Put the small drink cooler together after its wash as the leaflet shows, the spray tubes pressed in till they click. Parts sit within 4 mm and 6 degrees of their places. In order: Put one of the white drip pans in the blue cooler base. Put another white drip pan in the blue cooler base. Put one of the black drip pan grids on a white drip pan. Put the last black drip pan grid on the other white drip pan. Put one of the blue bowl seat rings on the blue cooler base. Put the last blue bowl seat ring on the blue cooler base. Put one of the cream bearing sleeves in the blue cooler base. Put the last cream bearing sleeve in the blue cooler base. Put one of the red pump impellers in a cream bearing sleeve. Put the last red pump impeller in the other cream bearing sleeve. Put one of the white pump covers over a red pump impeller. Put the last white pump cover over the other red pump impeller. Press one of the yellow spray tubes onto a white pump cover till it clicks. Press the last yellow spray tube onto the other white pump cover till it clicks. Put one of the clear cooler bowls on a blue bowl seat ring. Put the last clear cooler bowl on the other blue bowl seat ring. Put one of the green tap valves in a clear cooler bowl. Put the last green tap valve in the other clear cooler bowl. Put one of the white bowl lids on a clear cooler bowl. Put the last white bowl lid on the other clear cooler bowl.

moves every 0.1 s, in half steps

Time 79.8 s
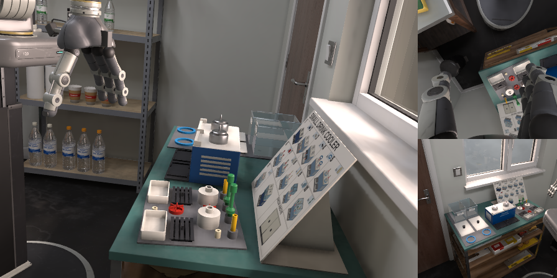C518 R438548458500600500546500589152t500408676i530590678m500590678r470590678e393414517

hold
R500504500
R500512500e500514500
R500526500e498528501
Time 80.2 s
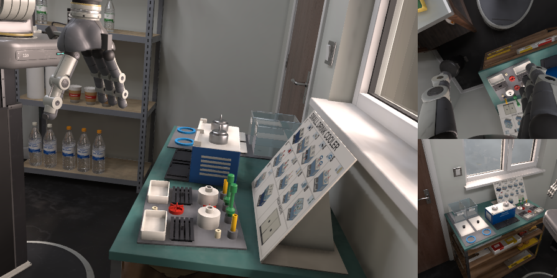C518 R438551458500600500546500589152t500408676i530590678m500590678r470590678e393415517

R500536500e498538501
R500546500e502542499
R500552500e505544495
R500546500e502542499
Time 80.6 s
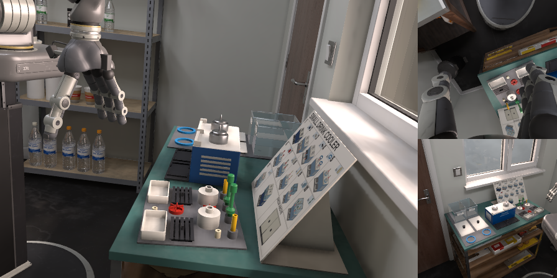C518 R438560458500600500546500589152t500408676i530590678m500590678r470590678e393425516

R500542500e500542500
R500540500e500542500
R498540500e500540500
R500540500e500540500
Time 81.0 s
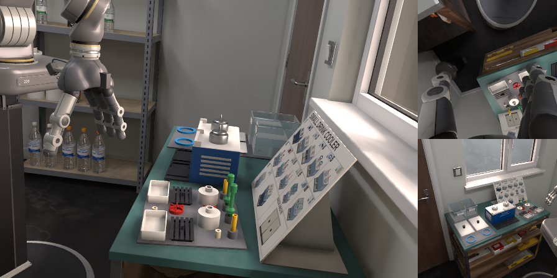C518 R438570458500600500546500589152t500408676i530590678m500590678r470590678e394434516

R500540500e500540500
R500538500e498540500
R500538500e498540501
R500540500e500542500
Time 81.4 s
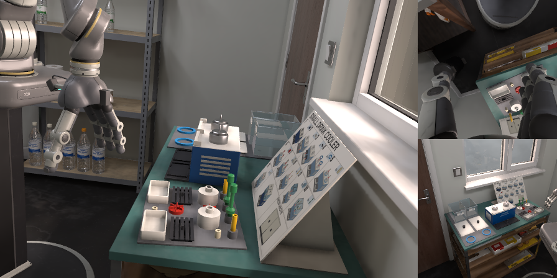C518 R438579458500600500546500589152t500408676i530590678m500590678r470590678e393443516

R500540500e500540500
R500536500e500538502
R500528500e495536505
R500514500e495522505
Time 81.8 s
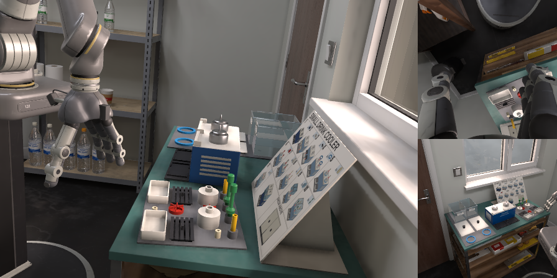C518 R438587458500600500546500589152t500408676i530590678m500590678r470590678e393452517

hold
hold
hold
hold
hold
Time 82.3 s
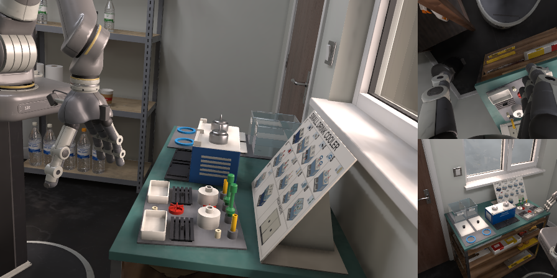C518 R438586458500600500546500589152t500408676i530590678m500590678r470590678e393452517

R504504507500506500500
R511508513500510500500t500504500i500496500m500496500r500496500
R518510521502514500500t500512500i500488500m500488500r500488500
R521512524502518499500i500489500m500489500r500489500
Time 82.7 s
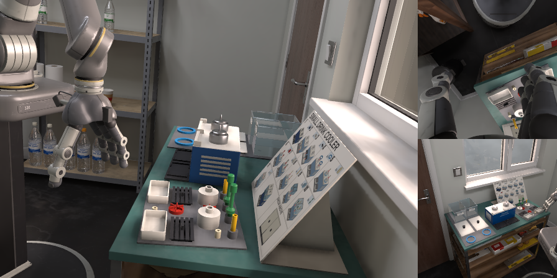C518 R440588461500600501552500585148t500413677i530584679m500584679r470584679e394453518

R524514529500520498500t500510499i500490499m500490499r500490499
R527516533500524498500t500508499i500490499m500490499r500490499
R528518536502526499500t500507500i500489500m500489500r500489500
R530520536502526499500t500506500i500488500m500488500r500488500
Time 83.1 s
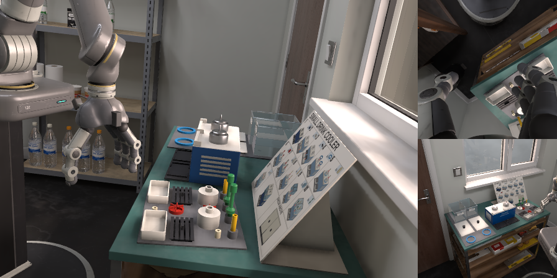C518 R446591468501600502567498574122t500424676i530570678m500570678r470570678e398454520

R530520536502526499500t500507500i500488500m500488500r500488500
R530518538503528497500t500508500i500488500m500488500r500488500
R530518536501528496500t500508499i500488500m500488500r500488500
R530518536500526498500t500509499i500488500m500488500r500488500
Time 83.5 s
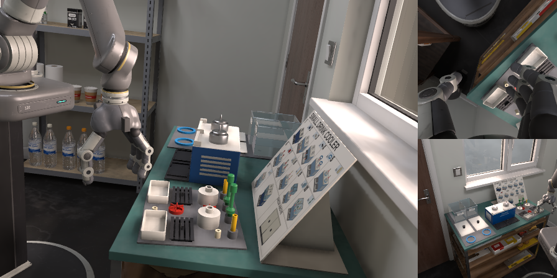C518 R453596476503600502581496558099t500432676i530555678m500555678r470555678e402455522

R530518536502526499500t500510500i500488500m500488500r500488500
R530518536501526496500t500511500i500488500m500488500r500488500
R530518536501526496500t500511500i500488500m500488500r500488500
R530518538500526498500t500511500i500488500m500488500r500488500
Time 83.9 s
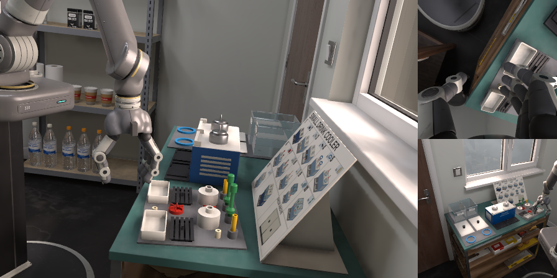C518 R460600484505600502591495540073t500444676i530540678m500540678r470540678e407457526

R532518537500528498500t500512500i500488500m500488500r500488500
R530518536501528496500t500512500i500488500m500488500r500488500
R527516533501524496500t500512500i500488500m500488500r500488500
R525514531500522498500t500512500i500494500m500494500r500494500
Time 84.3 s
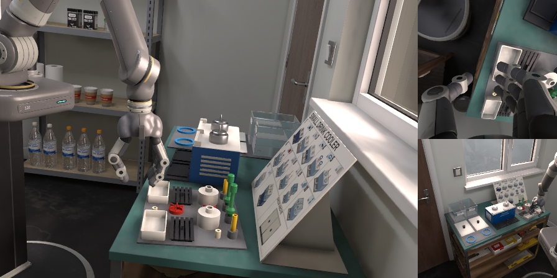C518 R466604492507600501598493520045t500457676i530526678m500526678r470526678e411459530

R522512526500520498500t500512500i500495500m500495500r500495500e519510523
R518512521500516498500t500512500i500496500m500496500r500496500
R513508515500510498500t500513500
R508504510500506498500t500503499
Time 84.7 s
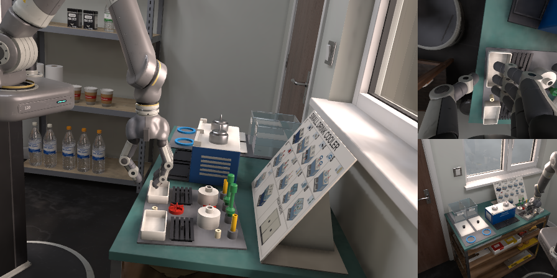C518 R470606497508600501599492509028t500469676i530521678m500521678r470521678e415461534

R504502507500504498500t500513496i500492498m500492498r500492498
Rt500503500i500499500m500499500r500499500
Rt500512497i500495498m500495498r500495498
Rt500499502i500503501m500503501r500503501
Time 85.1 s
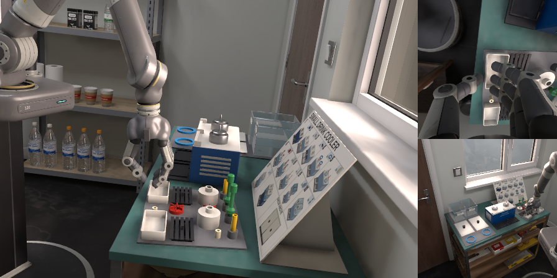C518 R471606498509600501599491506014t500479674i530516677m500516677r470516677e415461535

R500500500t500499502
Rt500497502
hold
Rr500501500
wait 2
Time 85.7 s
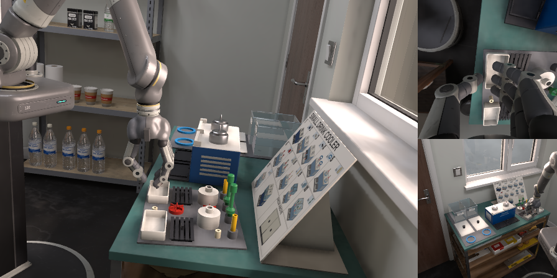C518 R471606498509600501599491506017t500478676i530519678m500519678r470519678e415461535

R500516500
R500532502
R500538500
R500532500
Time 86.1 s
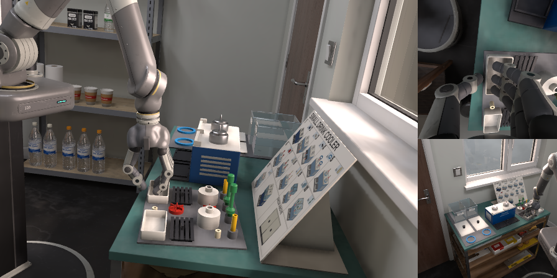C518 R471612498509600501599491506017t500478676i530519678m500519678r470519678e418464533

R498518500
R500504500500500500500
hold
Rt500505500i500496500m500496500r500496500
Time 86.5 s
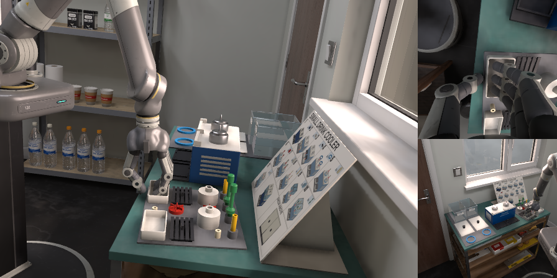C518 R471614498509600501599491506017t500478676i530519678m500519678r470519678e419465532

Ri500495500m500495500r500495500
Rt500505500i500495500m500495500r500495500
Rt500505500i500495500m500495500r500495500
Rt500505500i500495500m500495500r500495500
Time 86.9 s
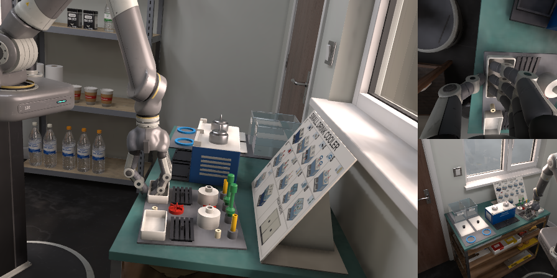C518 R471614498509600501599491506006t500484676i530513678m500513678r470514678e419465532

Rt500505500i500494500m500494500r500495500
Rt500505500i500495500m500495500r500495500
Rt500502499i500499499m500499499r500499499
Rt500505497i500499498m500498498r500499498
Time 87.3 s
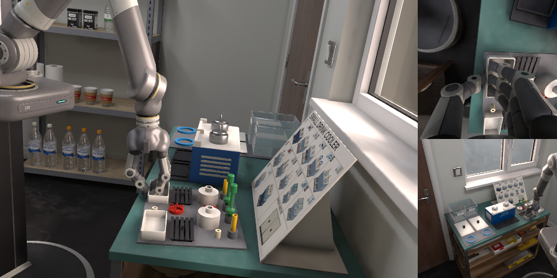C518 R471614498509600501599491506000t500487676i530510678m500510679r470510678e419465532

Rt500507496i500497498m500497498r500497498
Rr500497499
R500496502
R497474512
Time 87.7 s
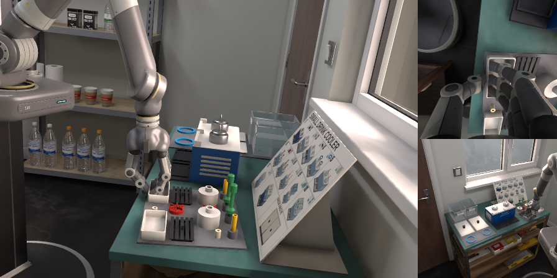C518 R471614499508600501599492506000t500488675i530510678m500510678r470511678e419465532

R494454525500502500500
R495456561498506500500
R501472595498506501500
R519484614498508501500
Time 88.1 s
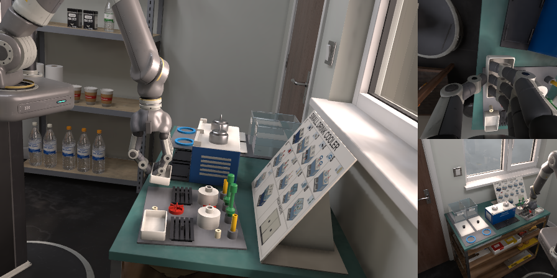C518 R471605514509600499600491502000t500488675i530510678m500510678r470511678e412459542

R535492618498508501500e500504584
R547496617498508501500
R549502611498508501500
R535512583498506501500
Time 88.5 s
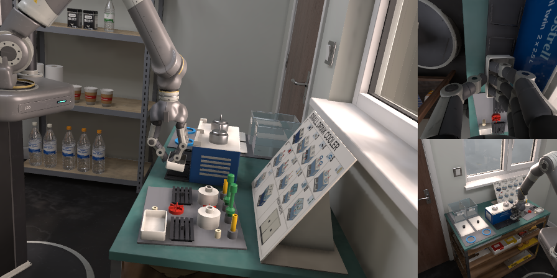C518 R481605539507600496600493496000t500488675i530510678m500510678r470511678e413461560

R520518554
R508514527
R504506509
R501502502
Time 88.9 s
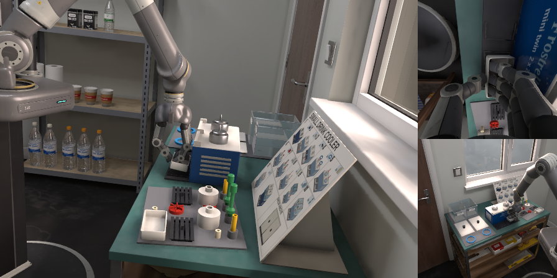C518 R483608544507600496600493496000t500488675i530510678m500510678r470511678e416464565

hold
hold
hold
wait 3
R496502499500502498500
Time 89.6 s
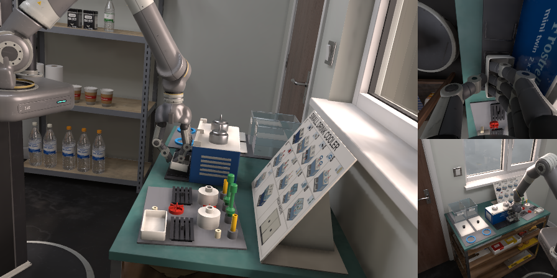C518 R483608544507600496600492496000t500488675i530510678m500510678r470511678e416464565

R496504501499504498500
R498504500
R498504500
R498504500
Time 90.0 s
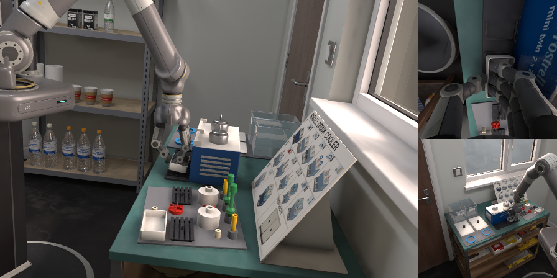C518 R482609544508600496599492494000t500488675i530510678m500510678r470511678e416464565

R500504500
R500504500
R500506500
R501504502
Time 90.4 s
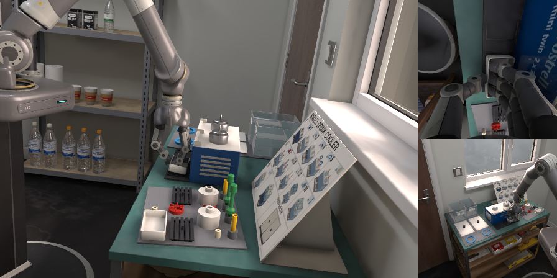C518 R482610544508600496599492494000t500488675i530510678m500510678r470511678e416465565

R503502503
R501504502
R500508500
R497512497
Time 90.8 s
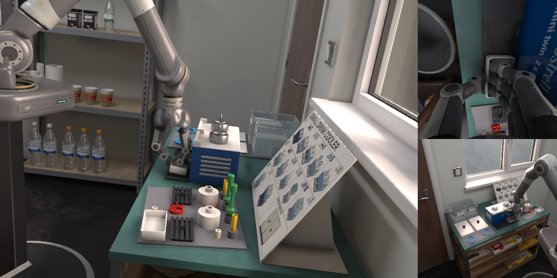C518 R482612545508600496599492494000t500488675i530510678m500510678r470511678e417466566

R495514497502500499500
R495510497506500499500
R499502498508500500500
R499502498506500499500
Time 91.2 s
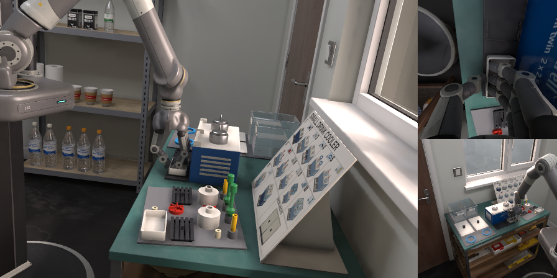C518 R482613544509600500599491494000t500488675i530510678m500510678r470511678e419466562

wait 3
R500500500t500503499i500498499m500498499r500498499
Rt500499500i500499500m500499500r500500501
Rt500498500i500502500m500502500r500502500
Rt500497500i500503500m500503500r500503500
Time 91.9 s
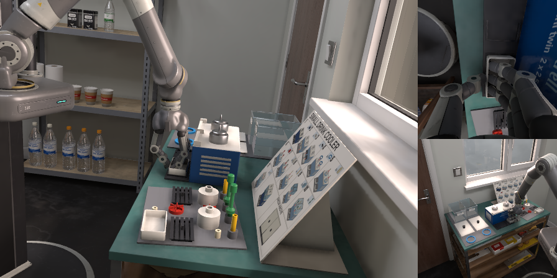C518 R482613544509600500599491494001t500486676i530510678m500511678r470511678e418465561

Rt500497500i500504500m500504500r500505500
Rt500495500i500506500m500506500r500506500
Rr500506500
Rr500503500
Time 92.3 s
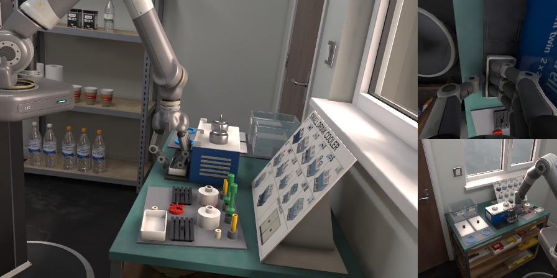C518 R482613544509600501599491494011t500482676i530516678m500516678r470517678e419465561

R500494500
R500474500
R497454495t500497500i500502500m500502500r500502500
R492448484
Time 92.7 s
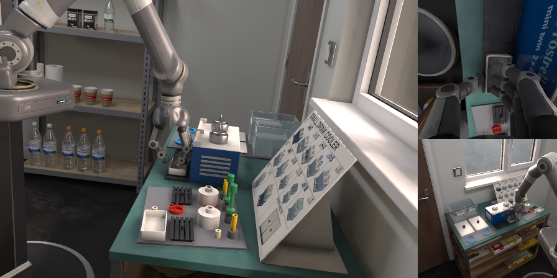C518 R481608544509600501599491494014t500480676i530518678m500518678r470518678e415462560

R487454468t500498500i500502500
R481474436500498502500
R474492405500496502500
R475502385500496500500e505498448
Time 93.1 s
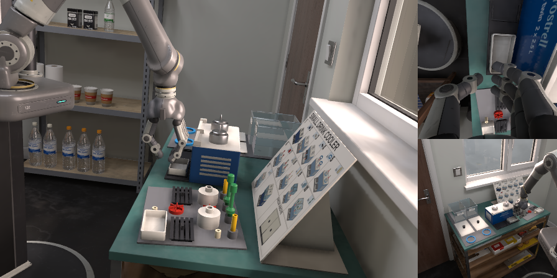C518 R478602534508600500600492495017t500478676i530519678m500519678r470520678e411458553

R481504378500496500500
R487506377500494500500
R493506377498494500500
R498506376498496500500
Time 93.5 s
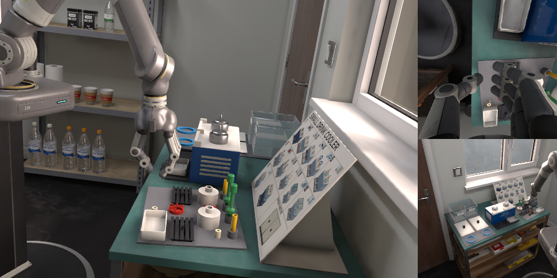C518 R474603503509600501600491499017t500478676i530519678m500519678r470520678e414460539

R500504376500496500500
R501504377500496500500
R501506377498496500500e523530440
R501508379498494500500e523534442
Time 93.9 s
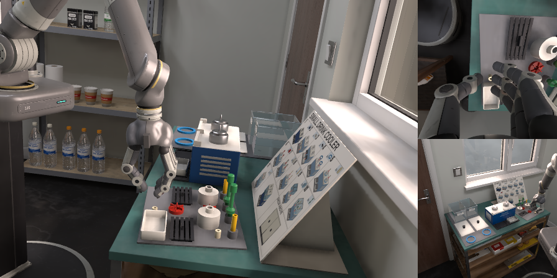C518 R474604475508600501600492503017t500478676i530519678m500519678r470520678e418466524

R499508386
R495510410498498500500
R495510443498498500500
R498508473
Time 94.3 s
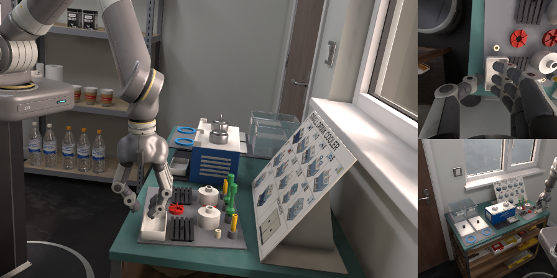C518 R474606455508600501600492506017t500478676i530519678m500519678r470520678e421473513

R500504490
R501500496
hold
hold
hold
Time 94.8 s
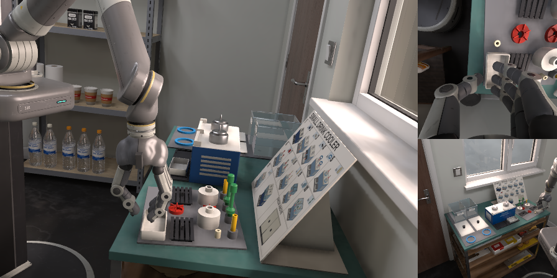C518 R474607454508600501599492506017t500478676i530519678m500519678r470520678e422473512

hold
R500516502
R501532502
R502536500
